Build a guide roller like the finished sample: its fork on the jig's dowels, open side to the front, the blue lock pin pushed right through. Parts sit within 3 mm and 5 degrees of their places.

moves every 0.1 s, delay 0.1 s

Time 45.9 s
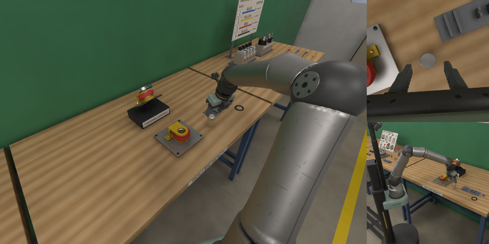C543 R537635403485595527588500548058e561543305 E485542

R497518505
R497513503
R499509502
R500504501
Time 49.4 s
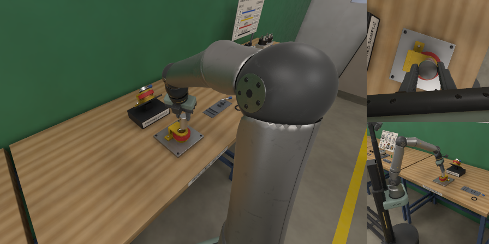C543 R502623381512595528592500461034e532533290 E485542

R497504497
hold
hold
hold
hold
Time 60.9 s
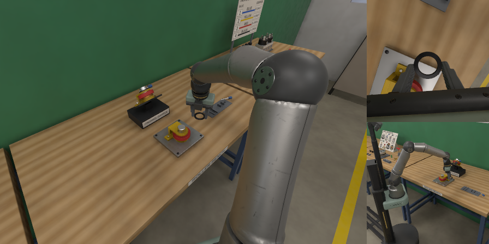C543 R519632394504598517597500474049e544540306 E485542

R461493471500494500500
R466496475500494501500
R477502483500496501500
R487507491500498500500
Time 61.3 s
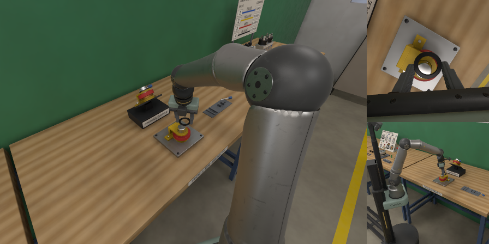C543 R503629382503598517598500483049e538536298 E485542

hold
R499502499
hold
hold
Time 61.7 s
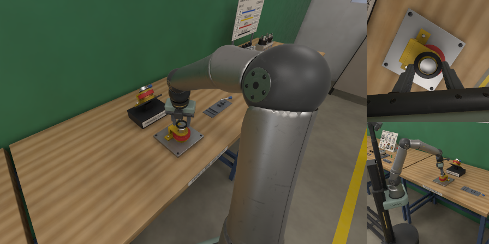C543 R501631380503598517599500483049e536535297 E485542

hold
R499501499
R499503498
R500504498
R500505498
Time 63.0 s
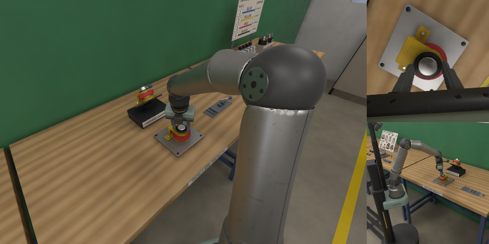C543 R500636379503598517599500484049e536536299 E485542

R500505500
R500504500
R500503500
hold
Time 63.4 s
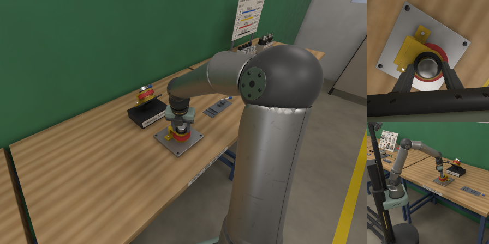C543 R500638379503598517599500483049e536536300 E485542

hold
R500501500500500500519
R500500500
hold
hold
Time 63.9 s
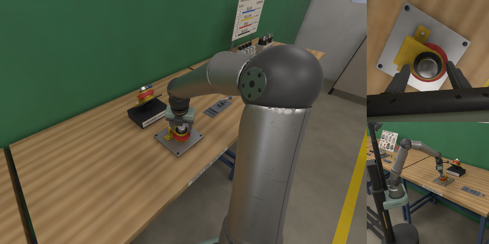C543 R500638379503598517599500483068e536536299 E485542

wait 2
R500494500
R501486501
R505476505500502499500e503497493
R510469512501505498500e503498495
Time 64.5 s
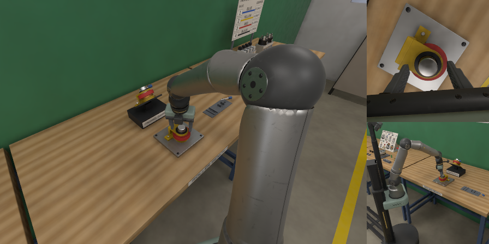C543 R501636379503598517599500483068e536536298 E485542

R520473524502510497500
R528483534504513496500
R533492540505515495500
R533497540505515494500
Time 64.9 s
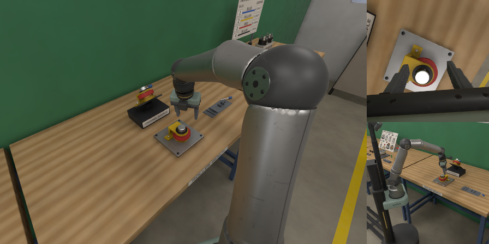C543 R509625389509598520595497470068e537536300 E485542

R533500540505515494500
R533500541506515495500
R534499541508515495500
R534500541508515495500
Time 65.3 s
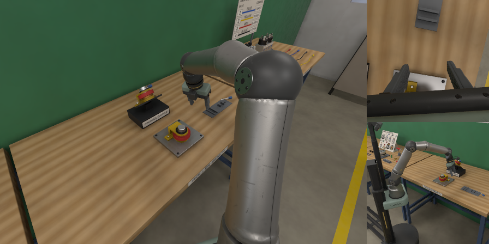C543 R523624407522595523585493449068e538542311 E485542

R533500541508515495500e502519527
R534499541509515496500e502521527
R534499540509514496500e500523526
R532499541509513496500
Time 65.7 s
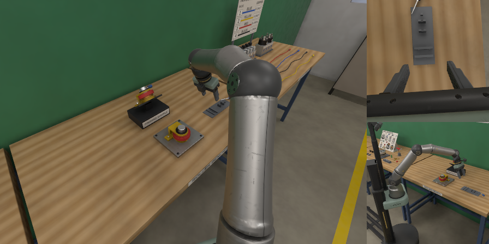C543 R538624425534590528571495429068e538551323 E485542

R533499542510513496500
R534500541511514496500
R533502540511513496500
R532506539511512496500
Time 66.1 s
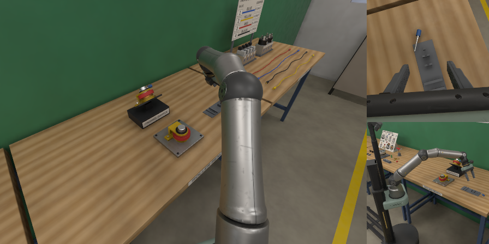C543 R552623443545583532554502416068e537564336 E485542

R527515534510510496500
R521526527507507497500
R514533517505504499500
R509534509503502499500
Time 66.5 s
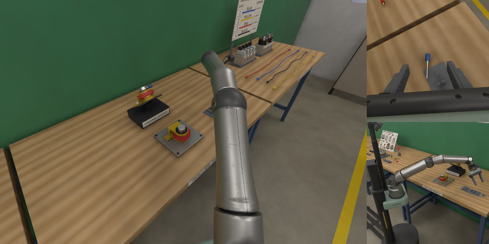C543 R564629458554577534541512409068e536583347 E485542

R504527504
R501519502
R500508500
hold
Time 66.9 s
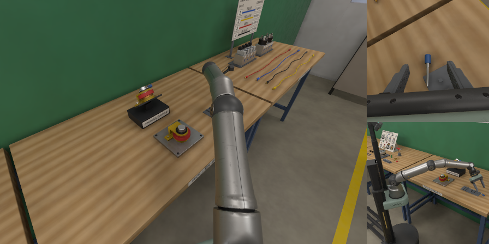C543 R567641460556575535539513409068e536588350 E485542

hold
R500500500
R501501500500500500460
R503504502499500499460
R506508505499499498466
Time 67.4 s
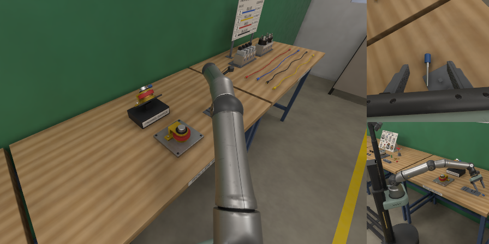C543 R567642460555575535539514409057e536588350 E485542

R510514508499499498500
R514518509499499498500
R513517508
R510513506
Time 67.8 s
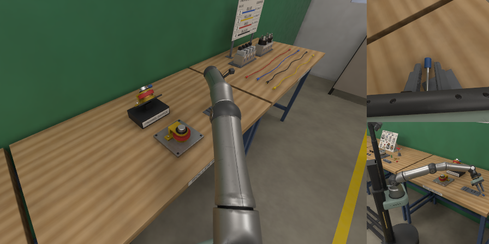C543 R571648463557574535541511409023e537597353 E485542

R507509505
R505507504
R503503501500500499500
R501501500
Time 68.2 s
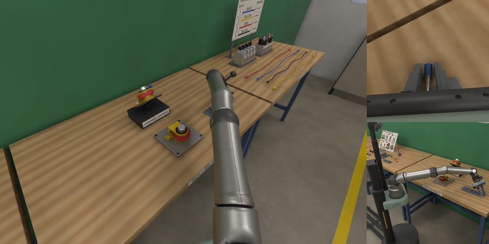C543 R574652466557574535541511409023e538606355 E485542

hold
hold
R500500500500500500477
hold
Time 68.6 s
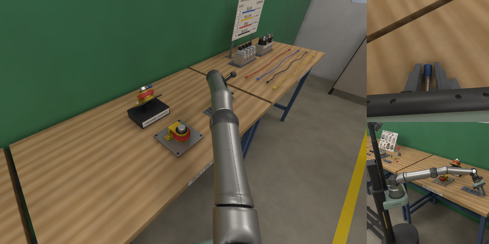C543 R575652466558574535541510409023e538606355 E485542

hold
hold
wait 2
R499493500
R497487498500499501500
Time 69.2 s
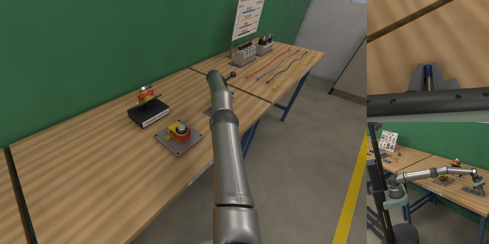C543 R575652466558574535541510409014e538606355 E485542

R492483491501498501500
R487483484501497501500e503443483
R482484479500497501500
R476487472500496502500
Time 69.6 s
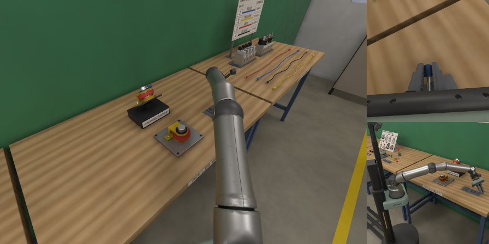C543 R571646462556574537544512411014e539591351 E485542

R470489464501494503500
R467490459502494503500
R467493459501494502500
R467493459501494502500
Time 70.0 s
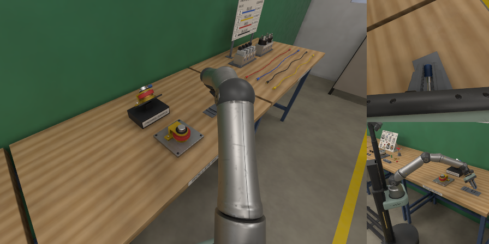C543 R559640448551574543550515415014e535566337 E485542

R466492458501493502500e492464465
R466492459501493502500
R466493460501494502500
R466492460502494502500
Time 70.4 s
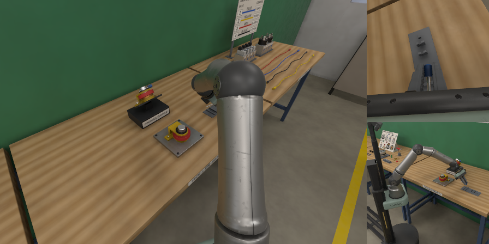C543 R544637429544574551559519421014e531549321 E485542

R466492459502494502500
R466492459502493501500
R466494461502494501500
R470499465502495501500
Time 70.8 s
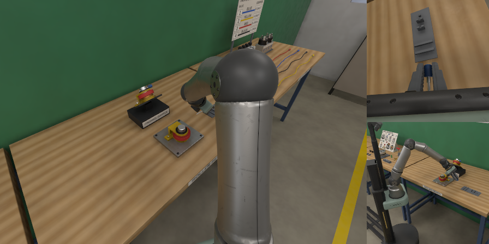C543 R530633411536573557566523428014e526539305 E485542

R475504471501496501500
R482508481
R489510489500499500500
R495507496
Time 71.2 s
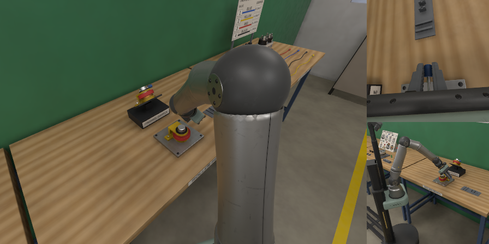C543 R519634398532573561569526433014e524535296 E485542

hold
hold
hold
R499501498
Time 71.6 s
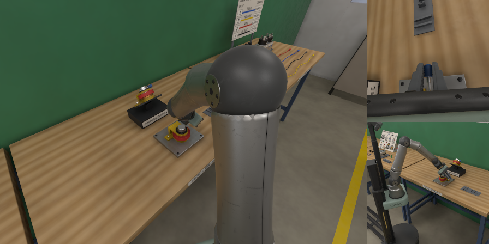C543 R517636397532572561570526433014e523535296 E485542

R498501497
R497501496
R496501496
R496500496
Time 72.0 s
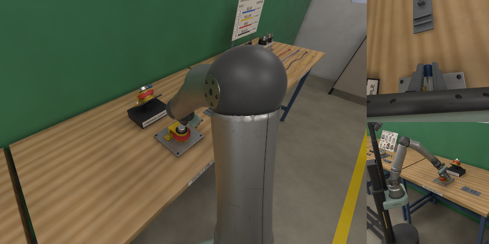C543 R516636395532572561570526433014e523535295 E485542

R496500496
R496500496
R496500496
R496500496
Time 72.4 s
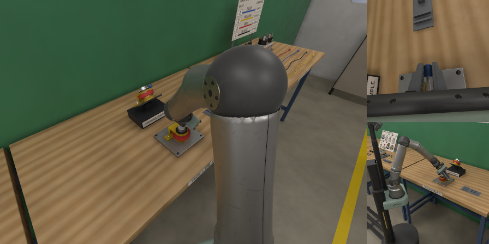C543 R515636394532572561570526433014e523535295 E485542

R496500496
R496500496
R496500496
R496500496
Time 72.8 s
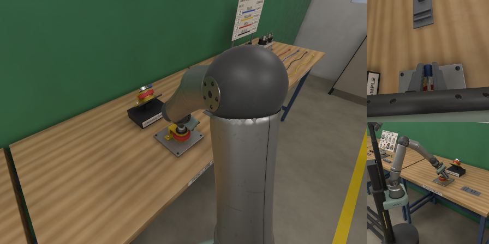C543 R513636392532572561570526433014e522535294 E485542

R496500496
R496500496
R496500495
R496500495
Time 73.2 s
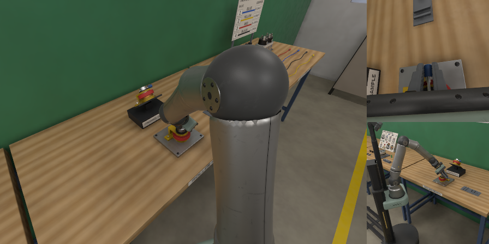C543 R511636390532572561570526433014e522534293 E485542

R496500496
R496500496
R496500496
R497500496
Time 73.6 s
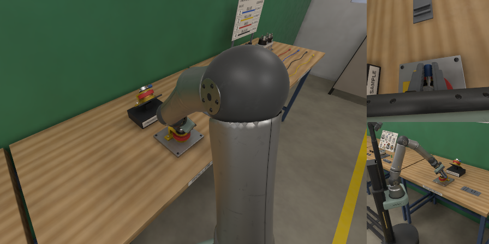C543 R509636388532572561570526433014e522534292 E485542

R497500497
R498500498
hold
hold
R500500499500500500520
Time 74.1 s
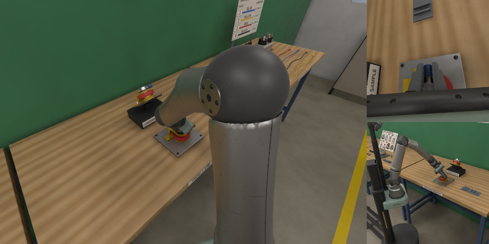C543 R508636387532572561570526433014e521534291 E485542

hold
R501500500
hold
hold
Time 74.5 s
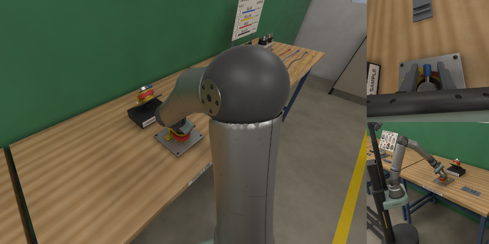C543 R509636387532572561570526433034e521534291 E485542

hold
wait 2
R498495497500500500540
R496489494499499501540
R494481488496496502540
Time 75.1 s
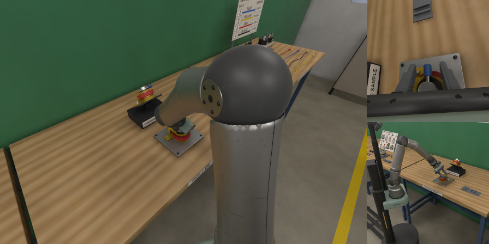C543 R508635386532572561570526433058e522534290 E485542

R494475483493493503537
R495475482491491504500
R495478484490489505500
R495481486489488505500
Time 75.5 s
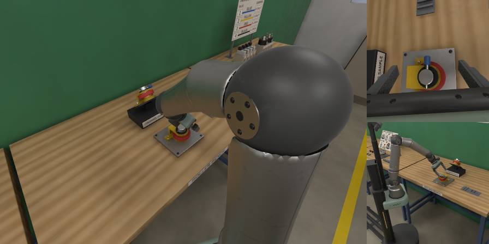C543 R506625379521580556576522439109e526530279 E485542

R496483486489487506500
R496485487490486506500
R497486488491486507500
R497488490492487507500
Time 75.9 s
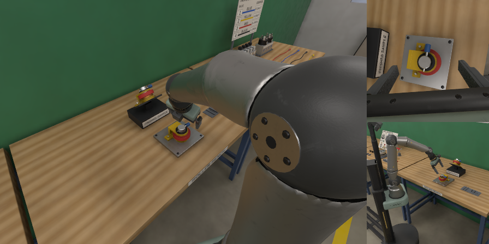C543 R504617373504589545585521452109e530529270 E485542

R498490492494489506500
R498493494496492504500
R499496496497495503500
hold
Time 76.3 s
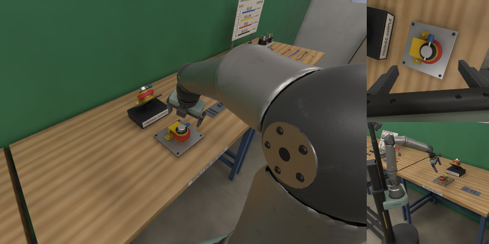C543 R503613370491592538589524463109e531528266 E485542

hold
R500500500
hold
hold
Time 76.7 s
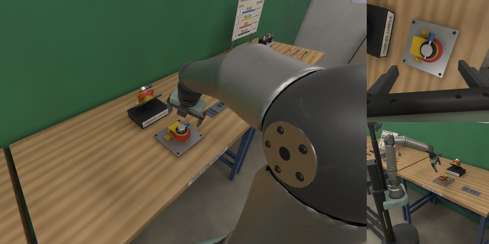C543 R503613370489592537590525463109e531528266 E485542

hold
hold
hold
hold
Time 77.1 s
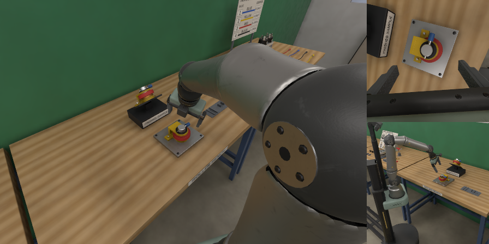C543 R503613370490592537590525463109e531528266 E485542

done
